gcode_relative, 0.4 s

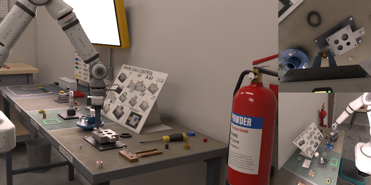R 497 -112 67, 0 1 -100, -47 -88 -1, 21. Camera -104 -1396 465, 52 83 -18, 85 -52 3

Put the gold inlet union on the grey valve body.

G91 G1 X0.0 Y0.0 Z-5.1 A0.0 B0.0 C0.0 S0.3
